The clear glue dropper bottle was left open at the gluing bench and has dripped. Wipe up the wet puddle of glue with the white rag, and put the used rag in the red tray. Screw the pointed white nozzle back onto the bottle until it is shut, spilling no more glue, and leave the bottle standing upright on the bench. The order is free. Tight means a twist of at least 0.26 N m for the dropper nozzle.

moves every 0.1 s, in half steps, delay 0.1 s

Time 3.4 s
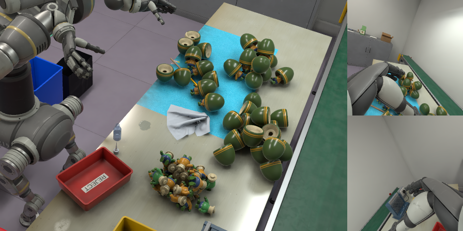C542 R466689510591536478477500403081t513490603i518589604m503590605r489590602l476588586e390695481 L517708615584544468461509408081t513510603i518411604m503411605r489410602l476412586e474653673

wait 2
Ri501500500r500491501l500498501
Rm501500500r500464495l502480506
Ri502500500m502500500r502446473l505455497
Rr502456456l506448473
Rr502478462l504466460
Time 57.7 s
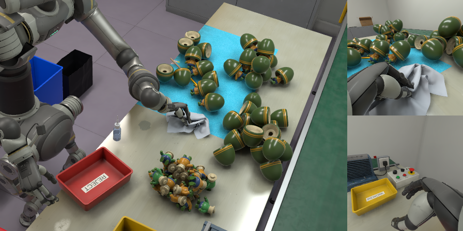C542 R447750442556582510518500402050t513508604i520570606m505571605r492533555l482533550e343722488 L546798571551581472444507418000t511465606i521458606m506454607r492466555l482467550e482777637

L490456497500504502500t503483494i497508497m498509495l500500499e513488507
L486422499498514500500t505466484i495515493m497515490r500500498l500500498e523480520
L480408502498524498500t504468486i496513494m498513491l501500498e522480530
L470410502498532498500t504473489i496512495m499512493r500500498l501500498e519484536
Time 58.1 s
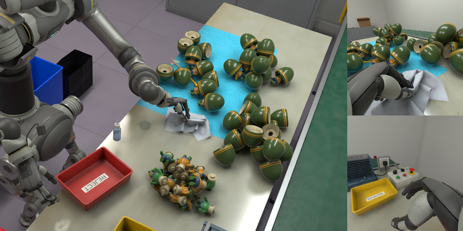C542 R447750442556582510518500402050t513508604i520570606m505571605r492533555l482533550e343722488 L543786571548581468438506422000t511465605i520459605m506456607r492466554l482467549e485774640

L456418501498536500500r500500498l501499498e515486537
L438430499498536500500r500500498e509492535
L424444498496536498500t505474489m503513493r500500498l500500498e502500532
L414464497498536498500t506471486i494513494m503514492r500500498l500500498e496508532
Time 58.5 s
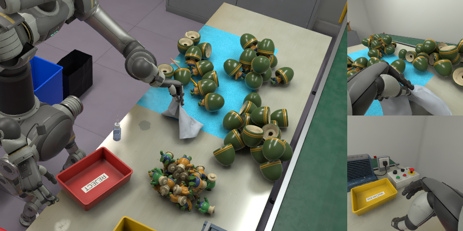C542 R447750442556582510518500402050t513508604i520570606m505571605r492533555l482533550e343722488 L532769570540580455420506440000t510462605i522460605m501456606r492466552l482466547e488772648

L414478497498536498500t507467482i493515493m502517490r500500498e492510529
L424484496498530500500t506466481i492516492m500518489r500500498l500500498e492508523
L442490498498524500500t507467482r500499498
L460494499500516500500t507466481i493517491r500499498l500499498
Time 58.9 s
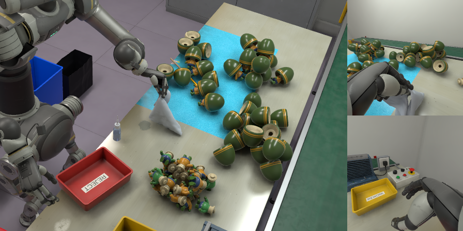C542 R447750442556582511518500402050t513508604i520570606m505571605r492533555l482533550e343722488 L515764570529579445408506461000t511461605i521459605m505455607r492466549l482466545e486773653

L476498500500510500500t505474488i494513494m499515491r500499498
L490500499t504476489i494512495m499515492
Lr500499499
Li495513494
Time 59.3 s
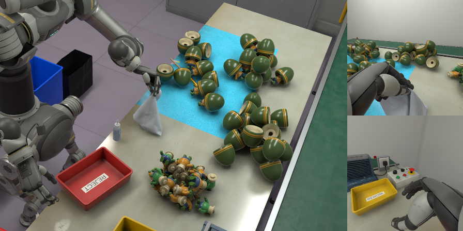C542 R447750442556582511518500402050t513508604i520570606m505571605r492533555l482533550e343722488 L510764570525579443406506467000t510461605i521458606m504455607r492465547l482465543e486774653

hold
R500500500
hold
Lt505475489
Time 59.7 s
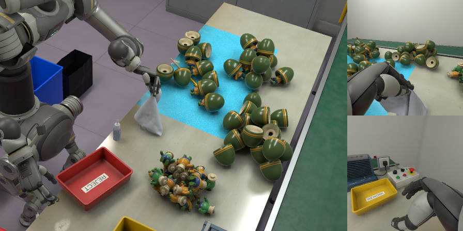C542 R447750442556582511518500402050t513508604i520570606m505571605r492533555l482533550e343722488 L510764570525579444406506467000t510462605i522459605m504455607r492464547l482465543e486774653

hold
hold
hold
hold
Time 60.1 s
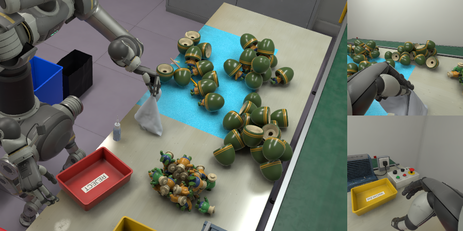C542 R447750442556582511518500402050t513508604i520570606m505571605r492533555l482533550e343722488 L510764570525579444406506467000t510462605i522459605m504455607r492464547l482465543e486774653

hold
hold
L498524498500502500500
L494550496502504500500
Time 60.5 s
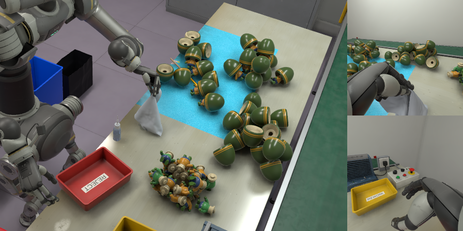C542 R447750442556582511518500402050t513508604i520570606m505571605r492533555l482533550e343721488 L510764569525578443406506467000t510462605i522459605m504455607r492464547l482465543e485775654

L492572495504508502500e478520530
L492584493504510502500e477518534
L492592493504508500500e473518534
L492590495502508500500e474518530
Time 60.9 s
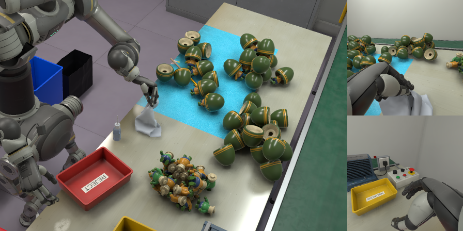C542 R447750442556582511518500402050t513508604i520570606m505571605r492533555l482533550e343721488 L508780568521580444404506472000t510462605i522459605m504455607r492464547l482465543e480779660

L494580498502508500500e478514526
L498570498502508500500
L500550498502506500500
L496532504
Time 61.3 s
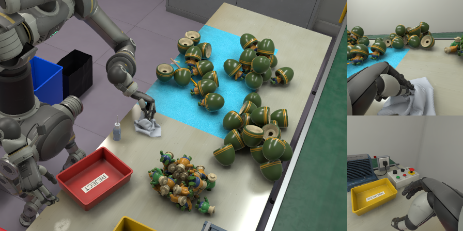C542 R447750442556582511518500402050t513508604i520570606m505571605r492533555l482533550e343722488 L508797568518581445403506478000t510462605i522459605m504455607r492464547l482465543e476781665

L489518517
L478518528t506470485i493514493m499517490
L465516517t507466481i492516492m499519488
L456516493504500504500t507462477i491518490m498521486e489514487
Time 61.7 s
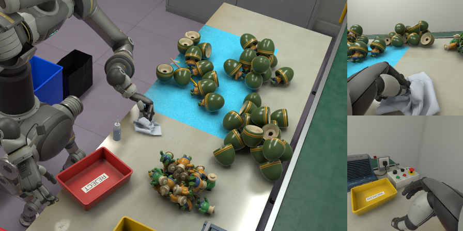C542 R447750442556582511518500402050t513508604i520570606m505571605r492533555l482533550e343721488 L505798571519581444403507478000t511461605i522459605m506455607r492464547l482465543e473782668

L462514467t508460473i490520489m497524484e495514461
L478514452t509457469i489522487m497526482
L502514448t510456467
L524514454i489523486
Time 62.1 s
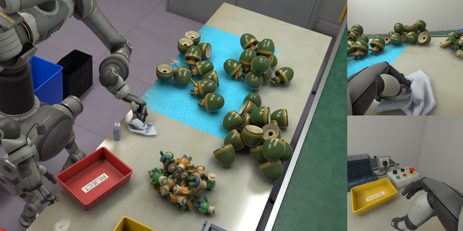C542 R447750443556582510518500402050t513508604i520570606m505571605r492533555l482533550e343721488 L499798565518581445403507478000t511460604i522459605m505455607r492464547l482465543e473784660

L540514473m497526482
L549514494e518488499
L547514518e516486521
L537514535e509486537
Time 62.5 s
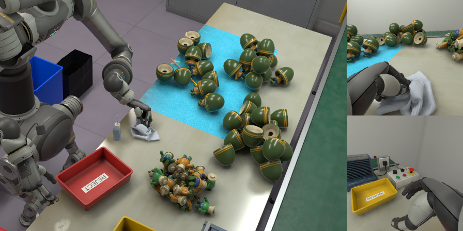C542 R446750442556582510518500402050t513508604i520570606m505571605r492533555l482533550e343722488 L507798560517581444402506479000t511460604i522459605m505455606r492464547l482465543e476782658

L517514545
L496514548
L477514538
L464514525
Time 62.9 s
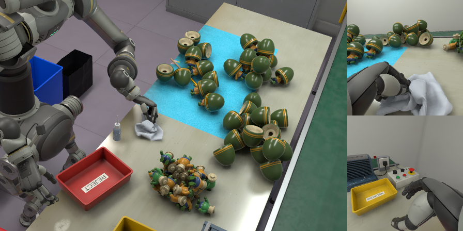C542 R447750442556582511518500402050t513508604i520570606m505571605r492533555l482533550e343721488 L509798568518581444403507479000t511460604i522459605m505455606r492464547l482465543e475781667

L458514505
L459514487e489514485
L468514469e494512469
L483514461e497512460
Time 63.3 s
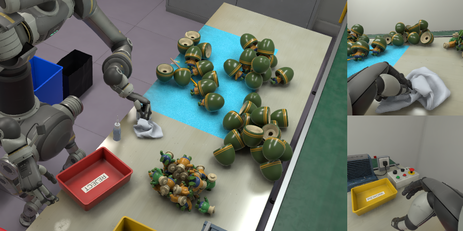C542 R447750442556582510518500402050t513508604i520570606m505571605r492533555l482533550e343721488 L502798569518581444403507478000t511460604i522459605m505455606r492464547l482465543e473783665

L501514460e501508460
L519514465e506502468
L532514478e509494483
L537514493
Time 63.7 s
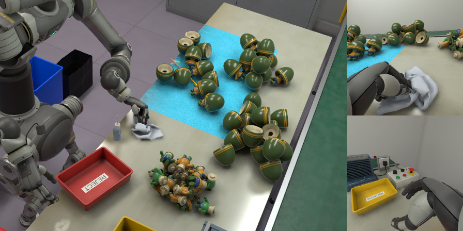C542 R447750442556582510518500402050t513508604i520570606m505571605r492533555l482533550e343722488 L503798562518581445403507479000t511460604i522459605m505455606r492464547l482465543e475783658

L535514513
L528514526
L513514535
L499514536
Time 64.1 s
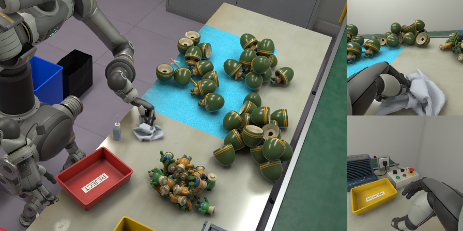C542 R447750442556582511518500402050t513508604i520570606m505571605r492533555l482533550e343721488 L508798564517581444402507479000t511460604i522459605m505455606r492464547l482465543e475782662

L484514531
L474514520e490504519
L470514504e492506503
L469514490e491510489
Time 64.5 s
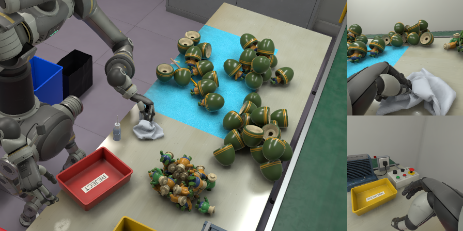C542 R447750442556582511518500402050t513508604i520570606m505571605r492533555l482533550e343721488 L505798569518581444403507479000t511460604i522459605m505455606r492464547l482465543e474782666

L476514478e492512477
L486514471e496510472
L500514472
L512514475
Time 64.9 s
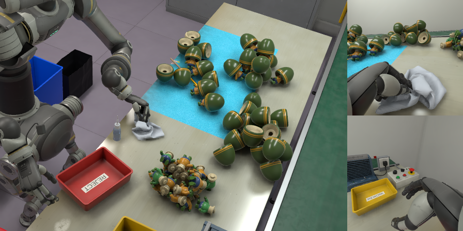C542 R447750442556582510518500402050t513508604i520570606m505571605r492533555l482533550e343721488 L502798565518581445403507478000t511460604i522459605m505455606r492464547l482465543e474783661

L521514484
L526514496
L525514508
L521514518
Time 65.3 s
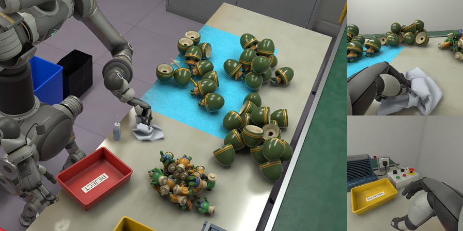C542 R447750442556582510518500402050t513508604i520570606m505571605r492533555l482533550e343721488 L506798563517581444402507479000t511460604i522459605m505455606r492464547l482465543e475783660

L510514525
L498514526
L488514519
L483514513e495502512
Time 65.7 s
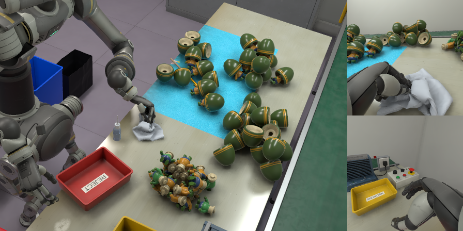C542 R447750442556582511518500402050t513508604i520570606m505571605r492533555l482533550e343721488 L507798567518581444402507479000t511460604i522459605m505455607r492464547l482465543e474782664

L480514504e496504504
L480514494e494506494
L483514487
L489514481
